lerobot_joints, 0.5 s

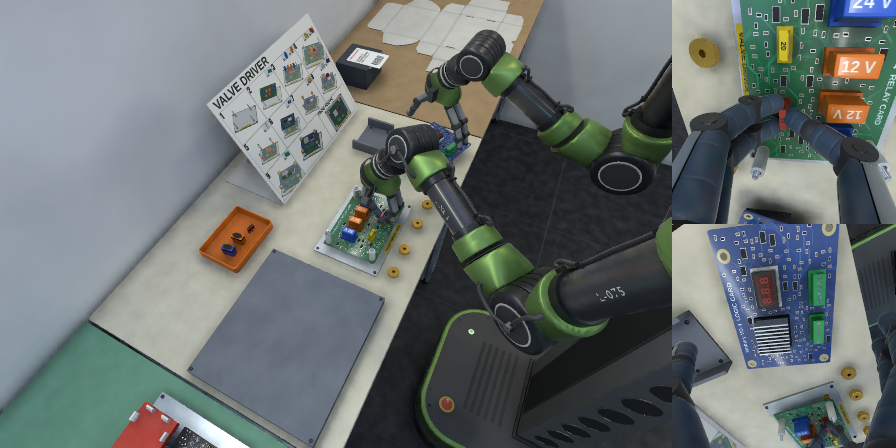R joints 7 -8 125 -9 -77 -168, 451 -284 87, -1 0 -100, -94 35 1, 126, tips 0 -84 140, 12 83 142, -12 83 142. L joints -35 8 97 -18 -76 -151, 479 -21 25, -10 4 -99, 99 -8 -11, 0, tips 0 8 144, 12 -9 146, -12 -8 146. Torso joints 698. Base. Camera 283 507 766, 30 -50 -81, -88 -46 -5
{"right_j1.pos": 7.3, "right_j2.pos": -8.4, "right_j3.pos": 124.7, "right_j4.pos": -8.5, "right_j5.pos": -77.5, "right_j6.pos": -167.8, "right_grip.pos": 100, "right_thumb_x.pos": 0.0, "right_thumb_y.pos": -84.0, "right_thumb_z.pos": 140.2, "right_index_x.pos": 11.5, "right_index_y.pos": 82.6, "right_index_z.pos": 141.5, "right_middle_x.pos": -11.5, "right_middle_y.pos": 82.5, "right_middle_z.pos": 142.0, "left_j1.pos": -35.0, "left_j2.pos": 7.5, "left_j3.pos": 97.4, "left_j4.pos": -18.3, "left_j5.pos": -76.1, "left_j6.pos": -150.5, "left_grip.pos": 0, "left_thumb_x.pos": 0.0, "left_thumb_y.pos": 8.2, "left_thumb_z.pos": 143.8, "left_index_x.pos": 11.5, "left_index_y.pos": -8.8, "left_index_z.pos": 146.0, "left_middle_x.pos": -11.5, "left_middle_y.pos": -7.8, "left_middle_z.pos": 145.5, "t1.pos": 698.1, "forward.pos": 0.0, "left.pos": 0.0, "turn_left.pos": 0.0}

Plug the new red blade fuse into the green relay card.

{"right_j1.pos": 7.3, "right_j2.pos": -8.4, "right_j3.pos": 124.7, "right_j4.pos": -8.5, "right_j5.pos": -77.5, "right_j6.pos": -167.8, "right_grip.pos": 100, "right_thumb_x.pos": 0.0, "right_thumb_y.pos": -84.2, "right_thumb_z.pos": 139.9, "right_index_x.pos": 11.5, "right_index_y.pos": 81.8, "right_index_z.pos": 141.3, "right_middle_x.pos": -11.5, "right_middle_y.pos": 83.2, "right_middle_z.pos": 141.6, "left_j1.pos": -35.1, "left_j2.pos": 7.6, "left_j3.pos": 97.5, "left_j4.pos": -18.4, "left_j5.pos": -76.2, "left_j6.pos": -150.5, "left_grip.pos": 0, "left_thumb_x.pos": 0.0, "left_thumb_y.pos": -7.9, "left_thumb_z.pos": 135.8, "left_index_x.pos": 11.5, "left_index_y.pos": 4.2, "left_index_z.pos": 140.1, "left_middle_x.pos": -11.5, "left_middle_y.pos": 5.1, "left_middle_z.pos": 139.6, "t1.pos": 698.2, "forward.pos": -0.1, "left.pos": 0.2, "turn_left.pos": 0.0}
